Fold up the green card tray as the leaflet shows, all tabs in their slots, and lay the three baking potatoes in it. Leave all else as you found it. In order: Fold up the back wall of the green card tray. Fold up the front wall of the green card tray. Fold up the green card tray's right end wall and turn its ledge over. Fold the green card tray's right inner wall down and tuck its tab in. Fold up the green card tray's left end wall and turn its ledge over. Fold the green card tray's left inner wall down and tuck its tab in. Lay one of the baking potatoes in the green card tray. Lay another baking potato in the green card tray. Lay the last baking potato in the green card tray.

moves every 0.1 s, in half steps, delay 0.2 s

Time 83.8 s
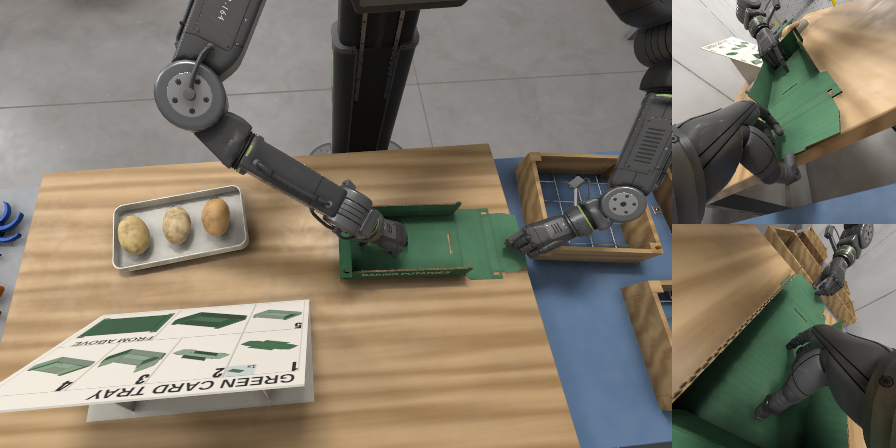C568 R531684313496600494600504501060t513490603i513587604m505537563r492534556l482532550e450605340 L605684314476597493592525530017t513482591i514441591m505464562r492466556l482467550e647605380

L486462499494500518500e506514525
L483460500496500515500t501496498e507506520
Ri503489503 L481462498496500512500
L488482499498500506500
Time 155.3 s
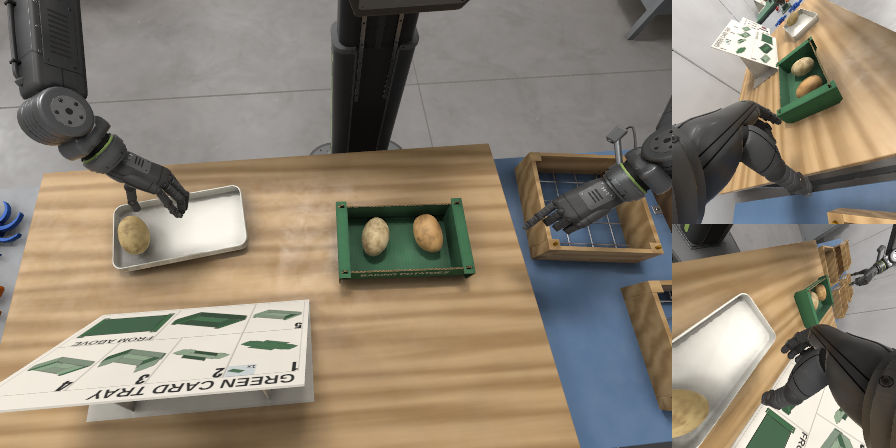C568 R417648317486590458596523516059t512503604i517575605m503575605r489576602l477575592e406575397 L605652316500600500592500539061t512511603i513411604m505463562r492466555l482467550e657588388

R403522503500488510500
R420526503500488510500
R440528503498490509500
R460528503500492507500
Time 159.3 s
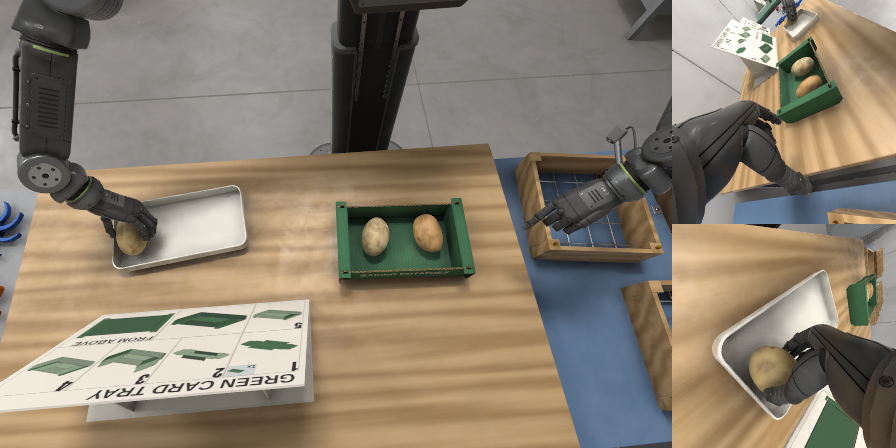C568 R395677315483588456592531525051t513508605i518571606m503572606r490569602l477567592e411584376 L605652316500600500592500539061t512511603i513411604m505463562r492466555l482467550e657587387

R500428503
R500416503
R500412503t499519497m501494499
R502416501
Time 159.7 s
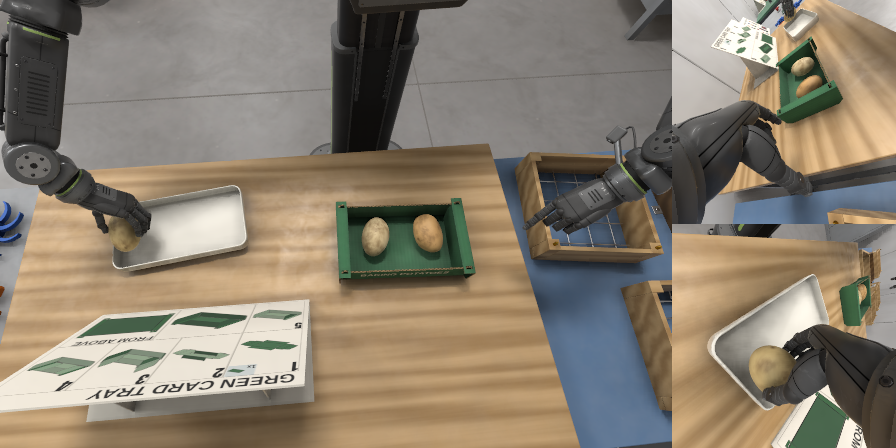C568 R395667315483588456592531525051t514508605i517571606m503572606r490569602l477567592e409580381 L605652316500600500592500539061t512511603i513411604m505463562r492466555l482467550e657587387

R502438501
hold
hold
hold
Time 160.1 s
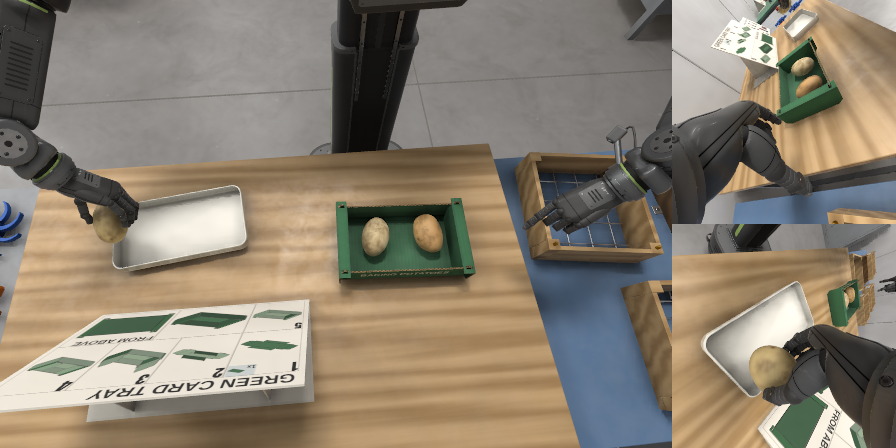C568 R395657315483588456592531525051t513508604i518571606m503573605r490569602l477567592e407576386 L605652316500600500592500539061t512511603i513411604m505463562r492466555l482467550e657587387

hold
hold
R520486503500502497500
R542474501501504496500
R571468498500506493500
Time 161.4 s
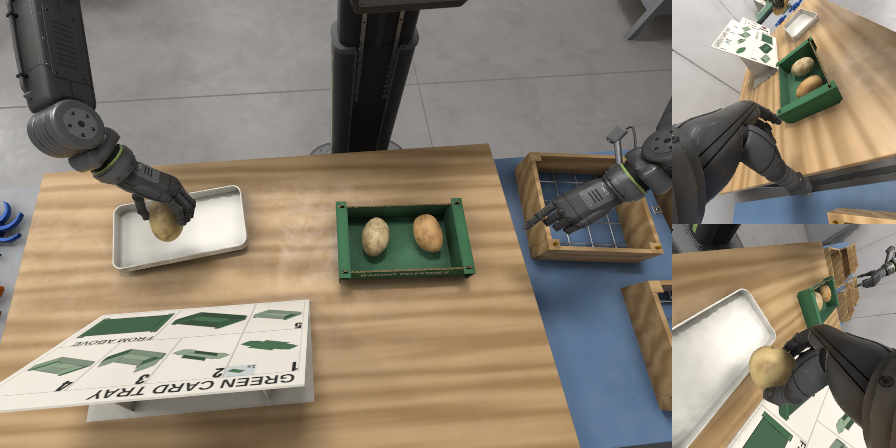C568 R432649313485590459596523517051t512508604i518571605m503573605r490570602l477567592e406574392 L605652316500600500592500539061t512511603i513411604m505463562r492466555l482467550e657587387

R651486495500508490500
R651488495500508490500
R651490495500508490500
R650492497500508490500t501519498i500490499
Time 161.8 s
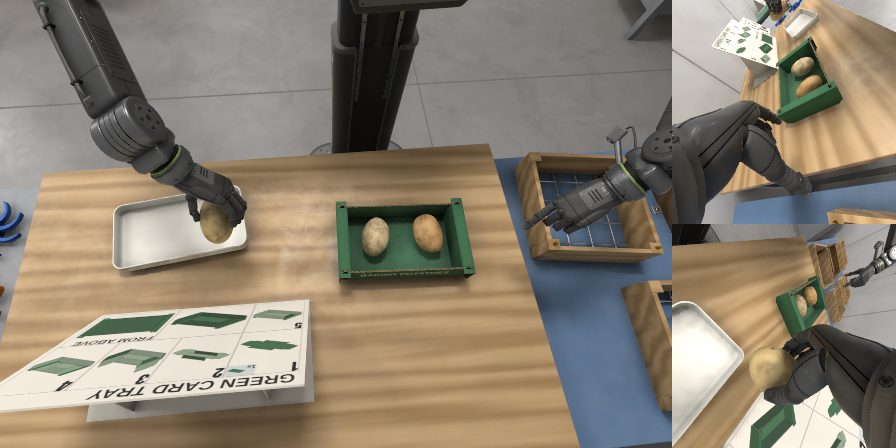C568 R455647312488591460597519513051t512508605i518571605m504573605r490570602l477567592e407575386 L605652316500600500592500539061t512511603i513411604m505463562r492466555l482467550e657587387

R650494497500508490500
R650496497500508490500
R650496497500508490500e545528406
R650498497500508490500
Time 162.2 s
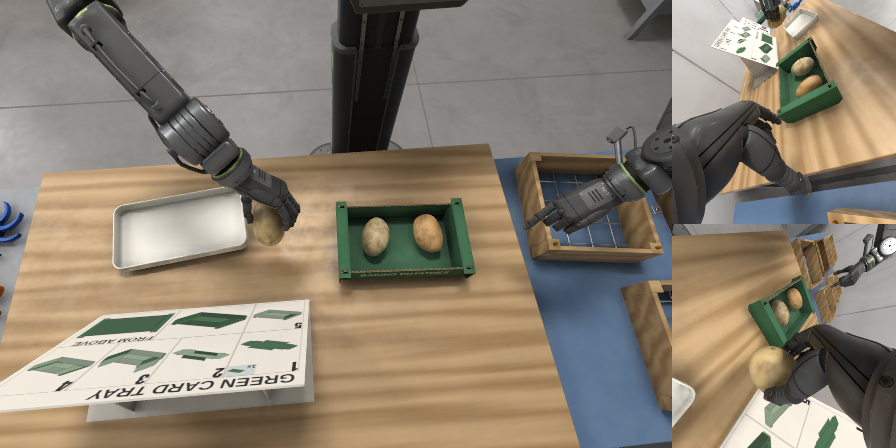C568 R479646311490591461599515509051t512508605i518571605m504572605r490569602l477567592e411580374 L605652316500600500592500539061t512511603i513411604m505463562r492466555l482467550e657587387

R650502497500508490500
R650506497500508490500
R650510497501510488500
R648516496500510487500
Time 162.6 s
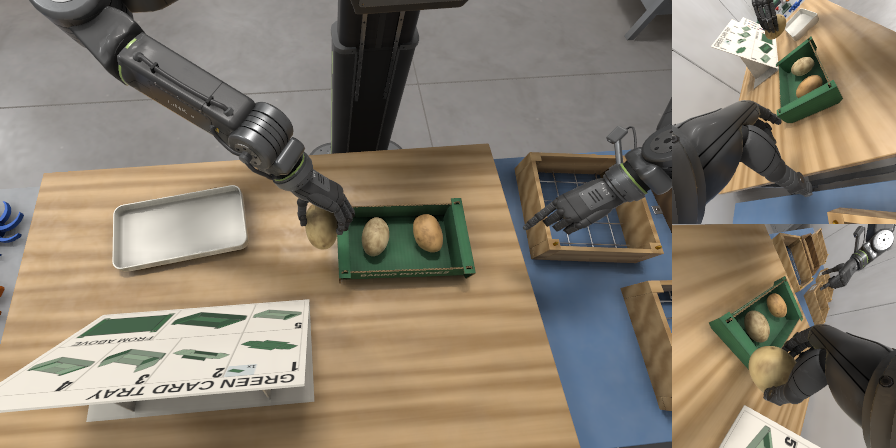C568 R506647310493592462600509503051t512509605i518571605m504572605r490569602l477567592e420585359 L605652316500600500592500539061t512511603i513411604m505463562r492466555l482467550e657587387

R645524496500510487500
R638538496500512487500
R624552498501512488500
R598570498t502518497m500494499r500497500e585566469
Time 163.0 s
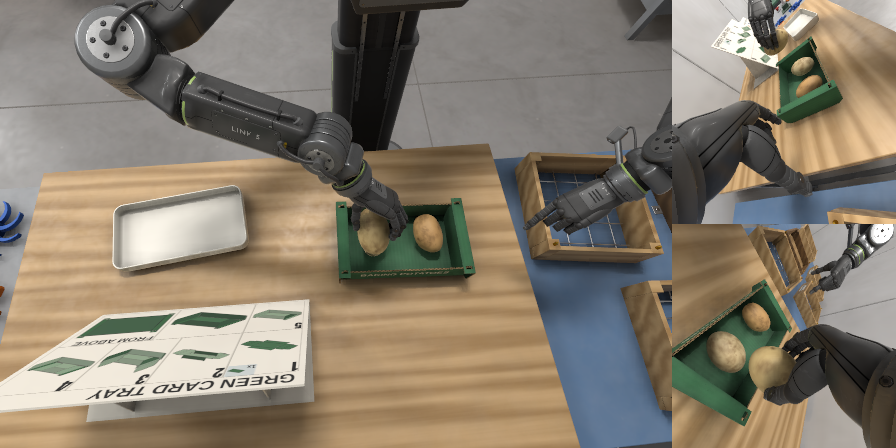C568 R527651309496593463600504498050t512509605i518571605m504572605r490569602l477567592e435595346 L605652316500600500592500539061t512511603i513411604m505463562r492466555l482467550e657587388

R569582501499504494500e569560484
R539584501
R518580503
R506572502
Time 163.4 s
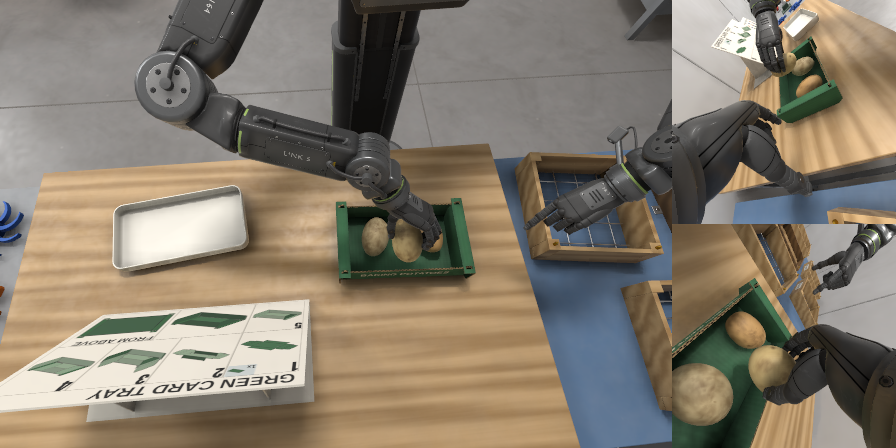C568 R540663308498593464600500495050t514509604i518571605m503572605r490568602l477567592e447605342 L605652316500600500592500539061t512511603i513411604m505463562r492466555l482467550e657587388

R499564502
R498550503
R496538502t499518498i499489499
R496526502
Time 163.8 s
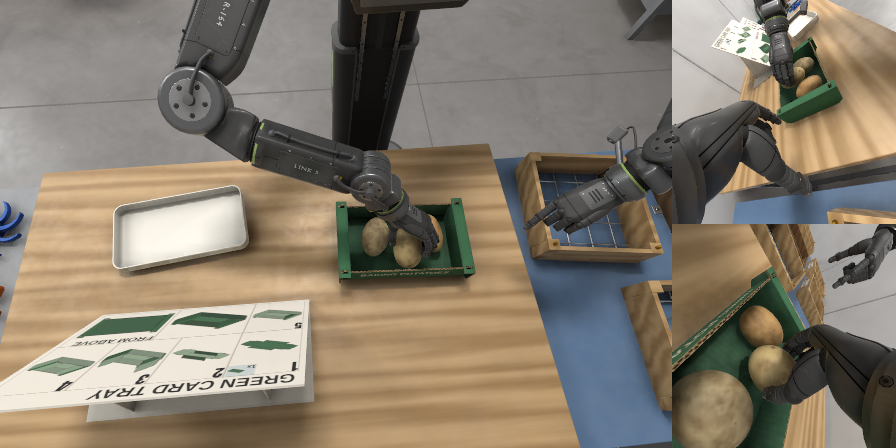C568 R541673308498593463600500495050t514509604i518571605m503572605r490568602l477567592e450610343 L605652316500600500592500539061t512511603i513411604m505463562r492466555l482467550e657587388

R499516502
hold
hold
hold
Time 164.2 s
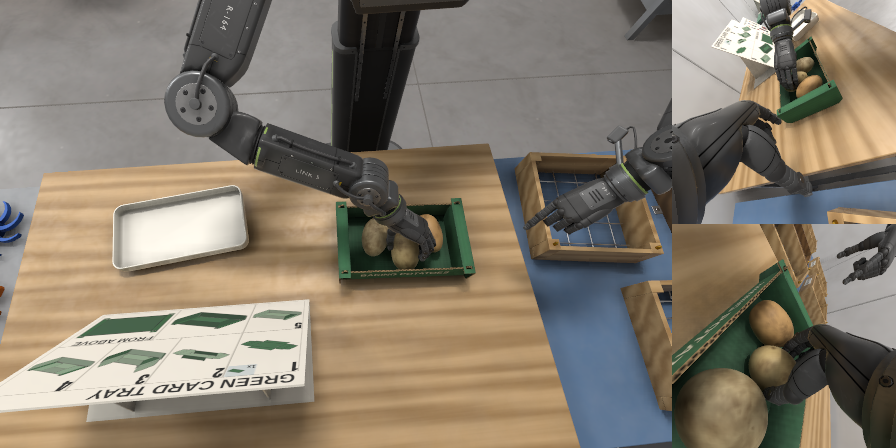C568 R541677309498593463600500495050t513508605i518571605m503572605r490568602l477567592e451612344 L605652316500600500592500539061t512511603i513411604m505463562r492466555l482467550e657587388

hold
R497502500t500510500i500495500m500497500r500499500
Rt501500500i500500501m500500501r500499500
Rt500499500i500501500m500501500r500501500l500501500
Rt500499500i500502500m500502500r500502500l500502500
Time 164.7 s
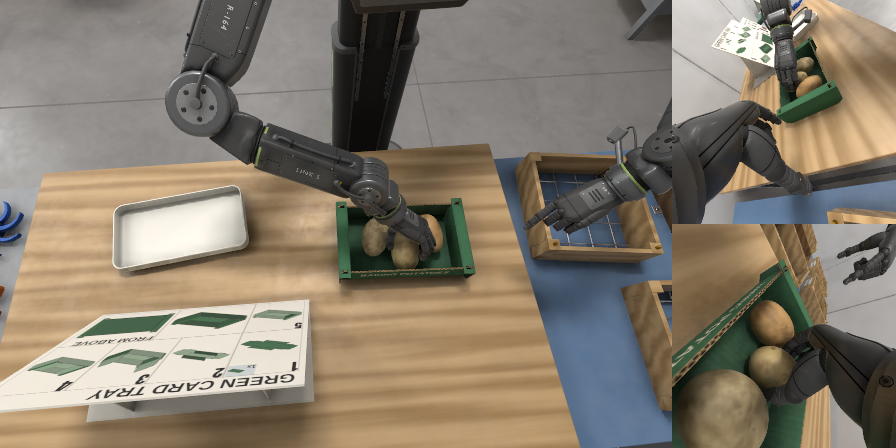C568 R541677309498593463600500495052t512507605i518571605m503572606r490568602l477567592e451612344 L605652316500600500592500539061t512511603i513411604m505463562r492466555l482467550e657587387

Rt500498500i500502500m500502500r500503500l500503500
Rt500498500i500503500m500503500r500503500
Rt500497500i500504500m500503500r500504500l500503500
Rt500497500
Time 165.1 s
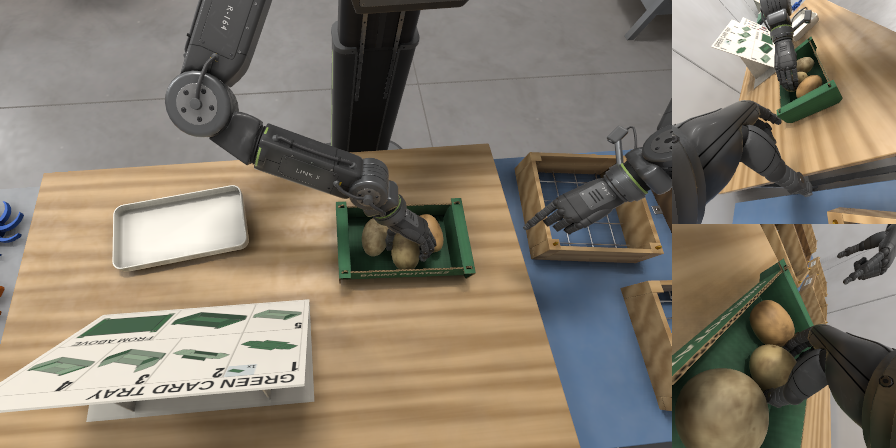C568 R541677308498593463600500495056t513505605i517574606m503575606r489571602l477570592e451612344 L605652316500600500592500539061t512511603i513411604m505463562r492466555l482467550e657587388

R498498503t500496500i500503500m500500499l500502500
R498496503m500499500
R499488502i501501499
R499478502
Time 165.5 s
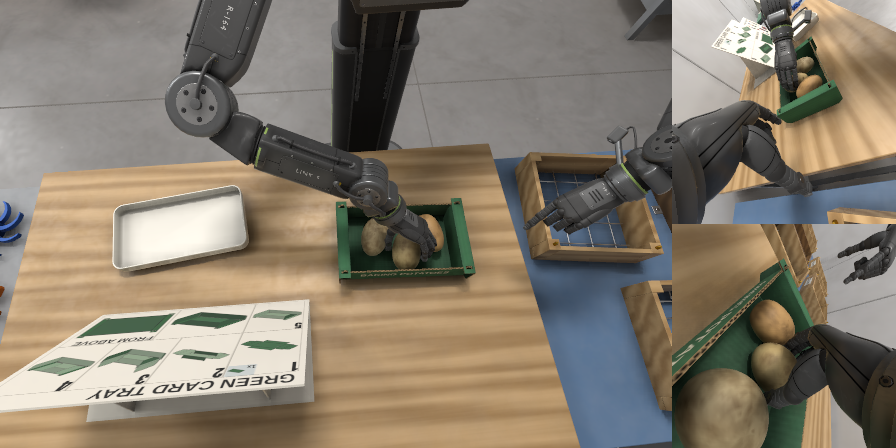C568 R541677308498593463600500495062t512503605i517577606m503577605r489574602l477573592e451612344 L605652316500600500592500539061t512511603i513411604m505463562r492466555l482467550e657587388

R499462502i500499500
R499444502t501500500
R492436501r500502500l501502500
R480438503i500499500
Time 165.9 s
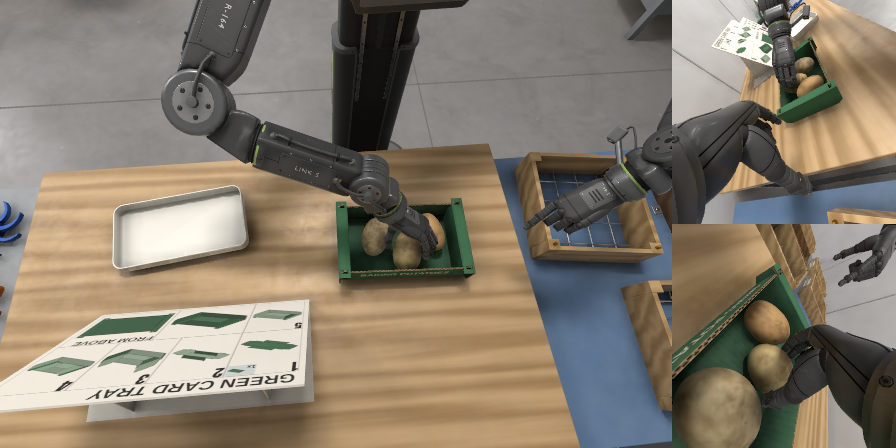C568 R541671308498593463600500495062t513502605i518577605m503576606r489574602l477573592e450610344 L605652316500600500592500539061t512511603i513411604m505463562r492466555l482467550e657587388

R459444502503502500500t500501500l500503499
R432448501508506499500l500503499
R403452500517510498500
R380458500525516496500e413432537
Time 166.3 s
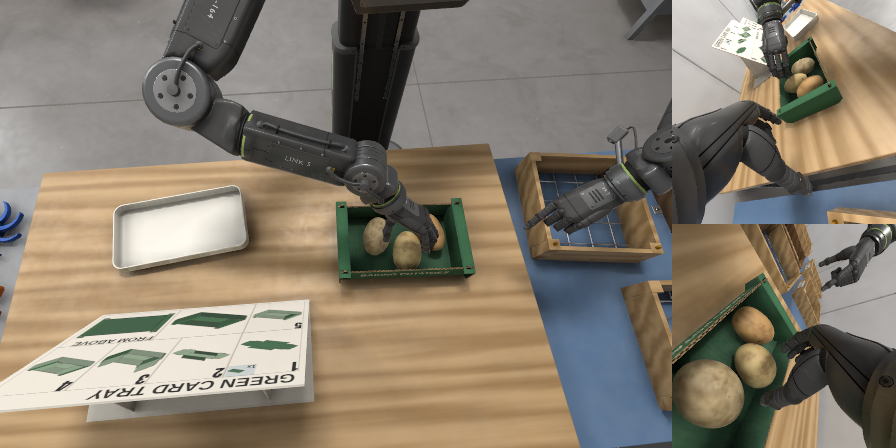C568 R536663309498593464600500494061t513502605i518576605m503576606r489576602l477576591e444604344 L605652316500600500592500539061t512511603i513411604m505463562r492466555l482467550e657587388

R366464500529520494500e410428547
R360470500532520494500
R357474501532520494500
R357478501529518494500
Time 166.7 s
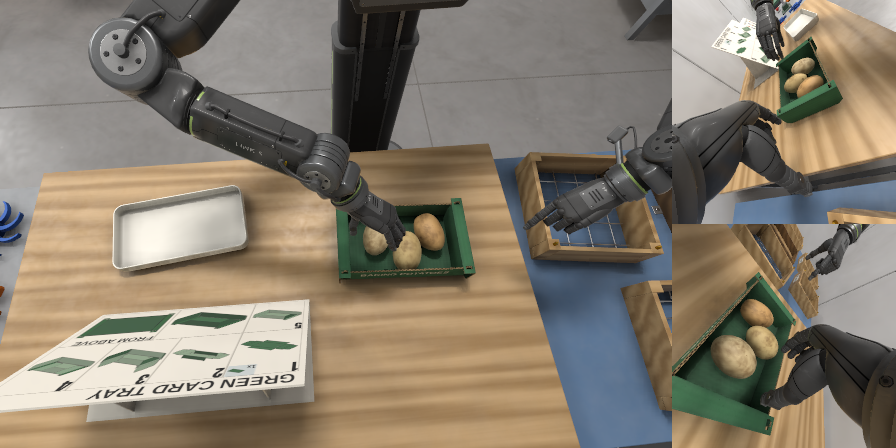C568 R516657309498597478599499484061t513502605i518576605m503576606r489576602l477578591e429593351 L605652316500600500592500539061t512511603i513411604m505463562r492466555l482467550e657587388

R363480500525516496500
R370484500521514496500
R382486502517510498500
R394490501514508498500
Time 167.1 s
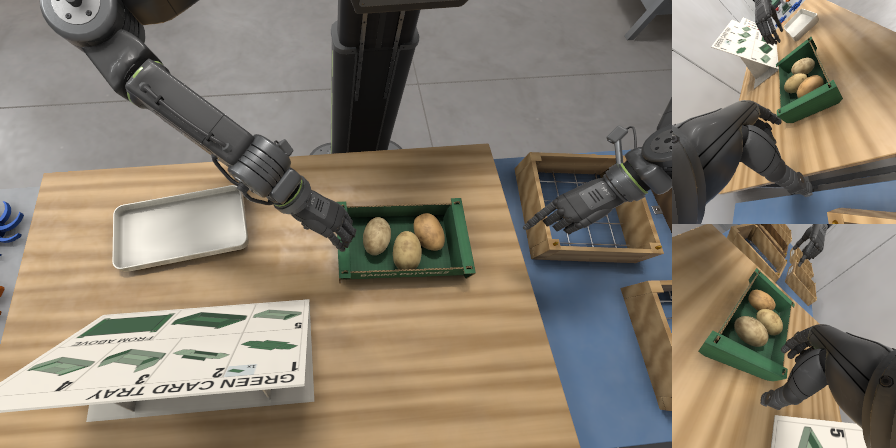C568 R492653309499600493597499475061t513502605i518576605m503576606r489576602l477578591e418586362 L605652316500600500592500539061t512511603i513411604m505463562r492466555l482467550e657587388

R410492503511506498500
R426494502
R446494502506504499500
R469496502
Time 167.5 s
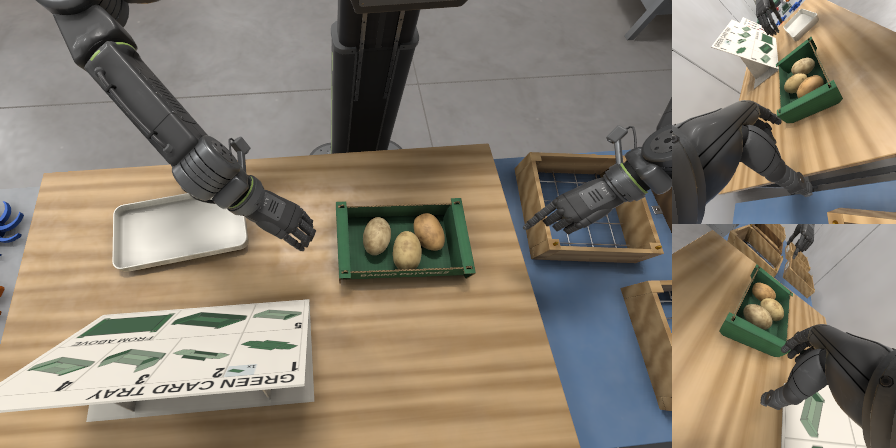C568 R477652309500600499596499471061t513502605i518576605m503576606r489576602l477578591e414583370 L605652316500600500592500539061t512511603i513411604m505463562r492466555l482467550e657587387

hold
hold
hold
hold
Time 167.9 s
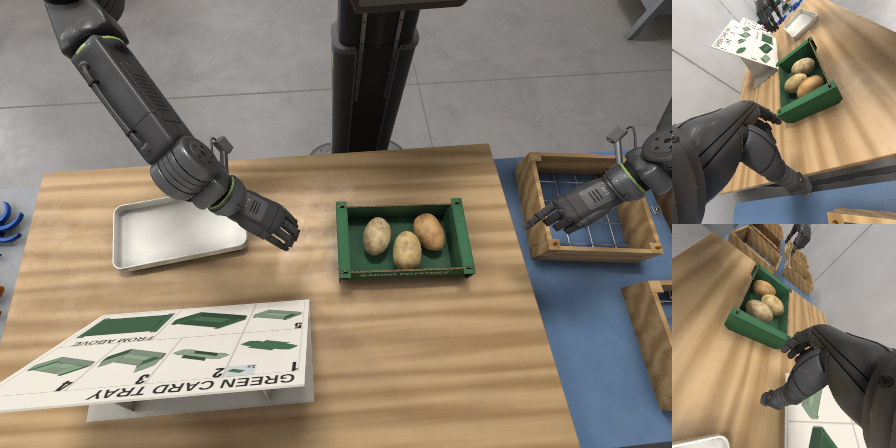C568 R475652309501600500596500470061t513502605i518576605m503576606r489576602l477578591e413583371 L605652316500600500592500539061t512511603i513411604m505463562r492466555l482467550e657587387

hold
hold
hold
hold
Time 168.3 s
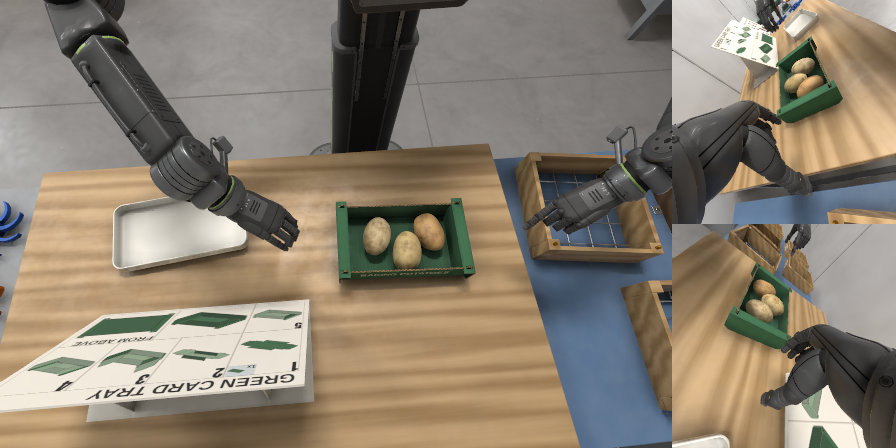C568 R475652309500600501596500470061t513502605i518576605m503576606r489576602l477578591e413583371 L605652316500600500592500539061t512511603i513411604m505463562r492466555l482467550e657587387

hold
hold
hold
hold
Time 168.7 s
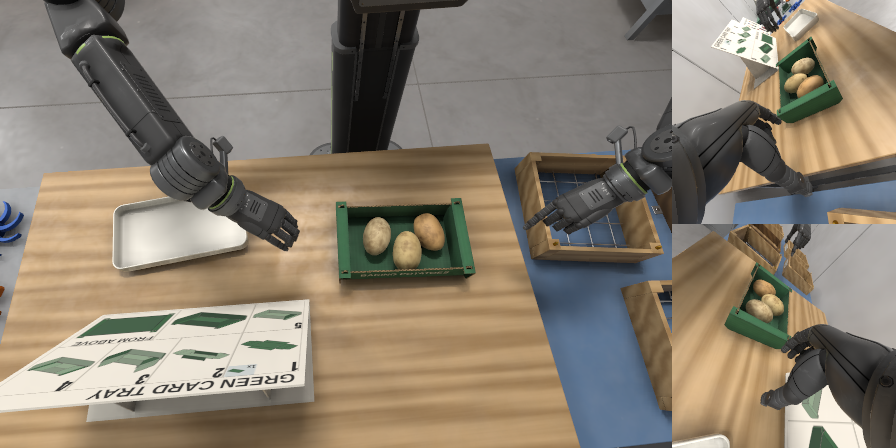C568 R475652309500600501596500470061t513502605i518576605m503576606r489576602l477578591e413583371 L605652316500600500592500539061t512511603i513411604m505463562r492466555l482467550e657587387

done
